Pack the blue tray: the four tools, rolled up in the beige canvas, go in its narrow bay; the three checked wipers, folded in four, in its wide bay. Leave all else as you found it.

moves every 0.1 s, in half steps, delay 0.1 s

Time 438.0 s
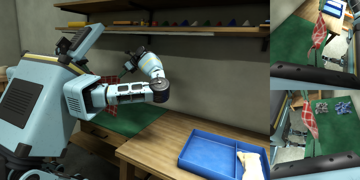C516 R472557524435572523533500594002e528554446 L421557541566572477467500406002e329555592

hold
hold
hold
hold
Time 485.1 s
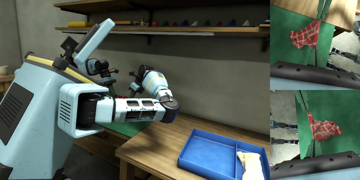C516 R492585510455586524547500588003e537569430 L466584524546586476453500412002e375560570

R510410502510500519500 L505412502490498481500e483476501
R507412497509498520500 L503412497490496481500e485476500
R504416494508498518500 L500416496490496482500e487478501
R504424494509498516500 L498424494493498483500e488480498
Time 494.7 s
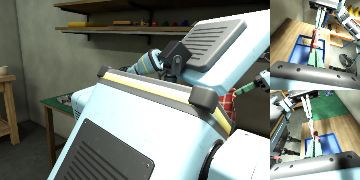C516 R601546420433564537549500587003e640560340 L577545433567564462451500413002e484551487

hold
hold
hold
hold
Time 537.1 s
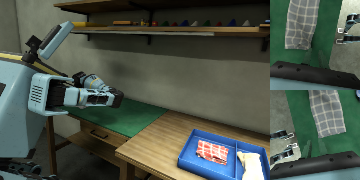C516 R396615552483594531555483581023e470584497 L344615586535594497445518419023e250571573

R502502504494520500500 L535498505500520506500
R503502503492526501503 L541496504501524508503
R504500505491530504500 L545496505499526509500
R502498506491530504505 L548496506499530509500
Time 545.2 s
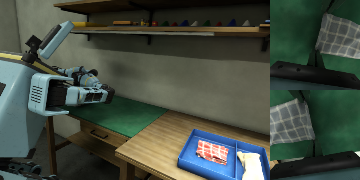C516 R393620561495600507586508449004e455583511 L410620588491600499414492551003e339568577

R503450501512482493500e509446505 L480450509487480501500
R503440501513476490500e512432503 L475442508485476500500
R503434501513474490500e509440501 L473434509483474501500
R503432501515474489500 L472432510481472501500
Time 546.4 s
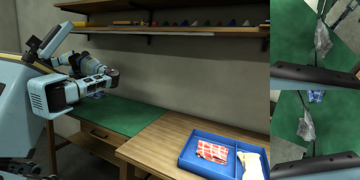C516 R398583560496592539600502506004e466556503 L395583588504593462400502494003e323551583

R518458490512470503500 L490460482485470495500e463492509
R519460490512470503500 L490458481485470495500e465496510
R519462490512470503500 L491460480486470497500e466498508
R519462490514470503500 L493462479486470497500e461494506
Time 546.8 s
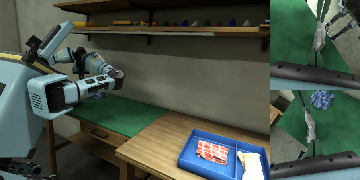C516 R402574558484588545595503530004e473556495 L393574584516588455404503470003e314550585

R520462491515470505500 L493462477488470497500e464496507
R520462491513470505500 L494464476488470497500e458498505
R521464493512470503500 L496466476485470495500
R521468493510470504500 L499466477487470495500
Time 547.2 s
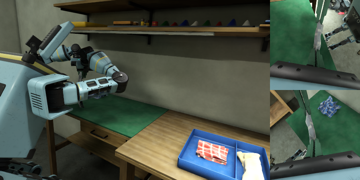C516 R406565555470582549586501551004e478559489 L392565579530582452414501449003e306549586

R521470493509470507500 L499468477489468494500
R521470493508468508500 L500468474492468492500
R521470493506468508500 L502470473494470492500
R519472494506468508500 L502472473494470492500
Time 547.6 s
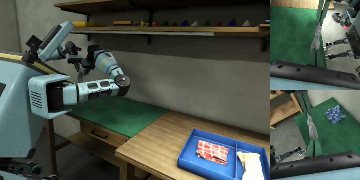C516 R411558554454577545571501570004e481562485 L392558573545577455429501430003e297548586

R520474496506468508500 L504472472493468490500
R522474495506470508500 L505474470493468490500
R522476495506470508500 L505474470494470492500
R522476495506470508500 L504474472496470491500
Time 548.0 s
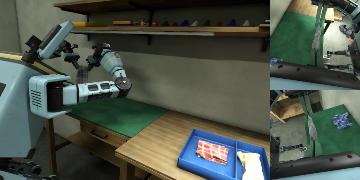C516 R416552553439571536552501585004e481565485 L393552566560571464448501415003e290546585

R518478497503472507500 L505478476497472493500
R516482497502476506500 L502482480495476493500
R516484497504480505500 L501484482495480493500
R514488496504482505500 L503486486498482494500
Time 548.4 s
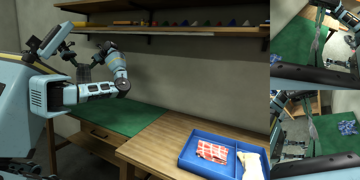C516 R420547552429567524533501594003e479565488 L394548561570566475466500406003e285543584

R512490497502486504500 L502490488498486496500
R510492498501492502500 L499492492499490498500
R506496500501496502500
hold
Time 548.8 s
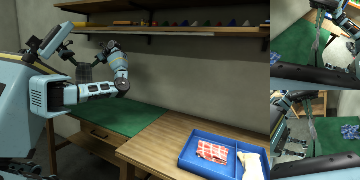C516 R421545551426564519524499597003e478565489 L394545558574564481476499403003e284540583

R503500501
hold
hold
hold
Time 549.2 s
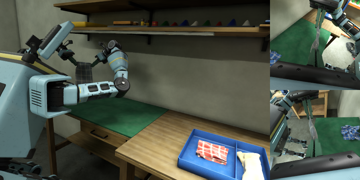C516 R421545552425564518524500597003e478565489 L394545558574564481476499403003e284540583

hold
hold
hold
hold
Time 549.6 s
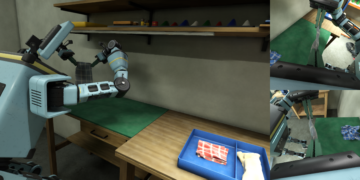C516 R421545552425564518524500597003e478565489 L394545558574564481476499403003e284540583

hold
R500500500499502498500 L499502503
L499502503503500501500
R500500500499502498500 L499500503
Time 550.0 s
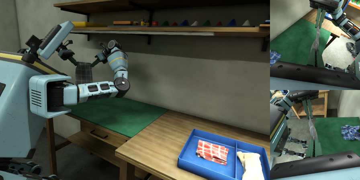C516 R421545552426564519524500597003e478565489 L394545558574564481476499403003e284540583

hold
hold
hold
hold
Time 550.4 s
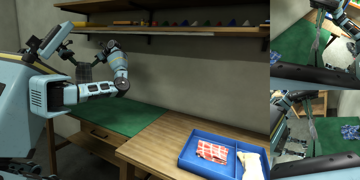C516 R421545552426565519524500597003e478565489 L394545558574564481476500403003e284540583

hold
hold
B500498499
B499495499
B499492498
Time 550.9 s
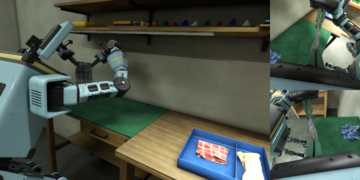C516 R422545551426565519524500597003e479565489 L395545558574564481476500403003e285540583

B499489497
L501502502 B498487497
B498484496
B498482495
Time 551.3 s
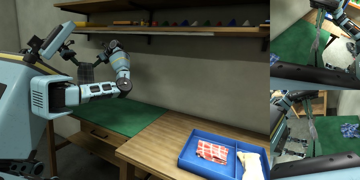C516 R427545548426565519525500597003e484565484 L400545555574564481475500403003e291540580

B497480495
B497477495
B497475494
B496473493
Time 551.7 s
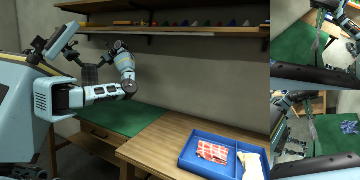C516 R436545540427565521527500596003e492565476 L409545548574564479473500404003e301540575

B496471492
B496469492
B496468492
B496467491
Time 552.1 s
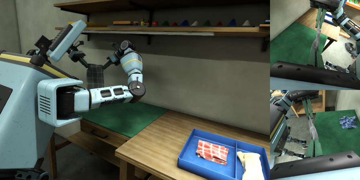C516 R449545530427565522529500596003e504565464 L422546538573565478471500404003e315540568

B495465491
B495464491
B495463491
B495462490
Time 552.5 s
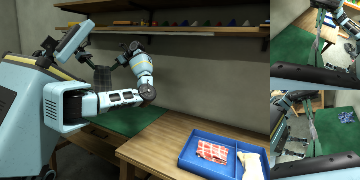C516 R463545518428565525532500595003e517565449 L437546527572565476468500405003e331540559

B495461490
B495461490
B495462490
B494461490
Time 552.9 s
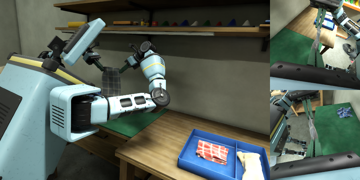C516 R479545504429565527535500594003e530565434 L453546513572565474465500406003e349540549

B494461490
B495462490
B495462490
B495463491
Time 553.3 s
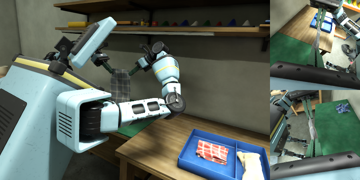C516 R494545489430565529538500593003e543565417 L469545499571565471462500407003e365540538

B495464491
B496465491
B496466491
B496468492
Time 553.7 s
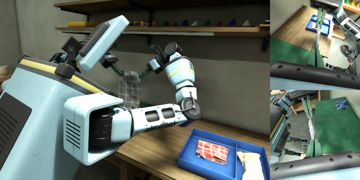C516 R508545475430565531541500591003e555565402 L483545486570565469460500408003e380540528

B496470492
B496471493
B496473493
B496475493
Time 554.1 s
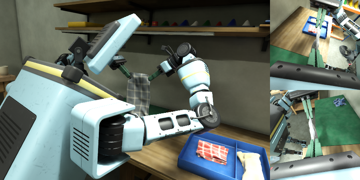C516 R519545463431565533543500590003e564565390 L494546475569565468458500409003e392540519

B497478494
B498480495
B498482496
B498484496
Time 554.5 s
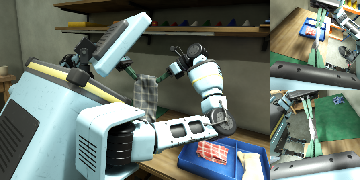C516 R527545454432565534544500590003e570565381 L503546466569565467456500410003e401540513

B498487497
B498490497
B499493498
B500495499
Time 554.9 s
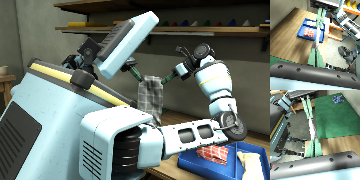C516 R532545449432565535545500589003e573565376 L507546461568565466455500411003e405540509

hold
B501498500
B502495499
B504490499
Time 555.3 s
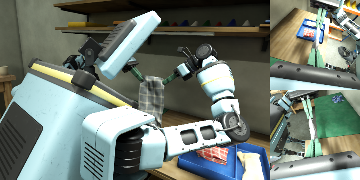C516 R532545448432565535545500589003e575565375 L508546461568565466455500411003e407540509

B506485499
B508481499
B510477498
B511474498
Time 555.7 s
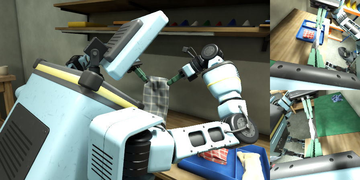C516 R540545445432565535546500589003e583565372 L516546458568565465455500411003e415540506

B512471498
B513468497
B515466497
B515464497
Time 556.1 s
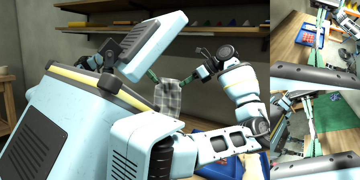C516 R554545440433565535546500589003e597565366 L530546453568565465454500411003e431540502

B515463497
B516463497
B516464497
B515465497
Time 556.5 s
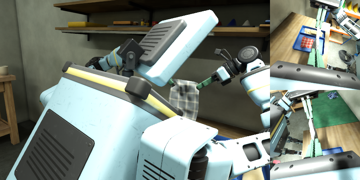C516 R572545433433565536547500588003e614565358 L548545446567565464453500412003e449540496

B514465498
B514467498
B513470498
B512473497
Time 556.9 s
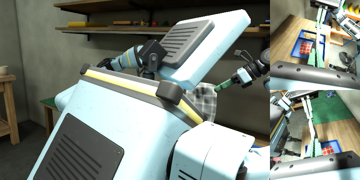C516 R588545427433565537548500588003e629565352 L564545440567565464452500412003e465540491

B510476498
B508480499
B507484499
B505488499
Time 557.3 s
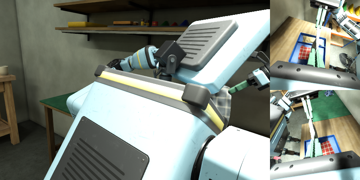C516 R599545422433565537548500588003e639565348 L575546436567565464452500412003e475540487

B503492499
hold
hold
hold
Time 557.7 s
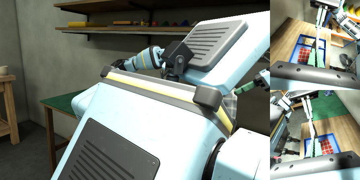C516 R602545421433565537548500587003e641565347 L578546435567565463452500412003e477540487

hold
hold
hold
R500500500
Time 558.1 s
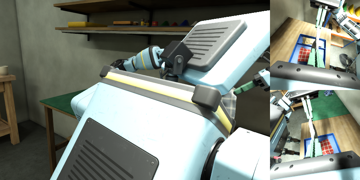C516 R602545421433565537548500587003e641565347 L578546435567565463452500412003e477540487

hold
L500500500
hold
hold
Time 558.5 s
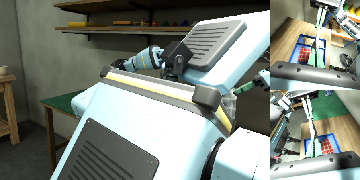C516 R602545421433565537548500587003e641565347 L578546435567565463452500412003e477540487

hold
hold
hold
hold
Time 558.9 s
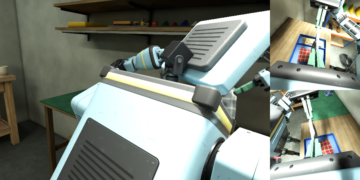C516 R602545421433565537548500587003e641565347 L578546435567565463452500412003e477540487

hold
hold
hold
hold
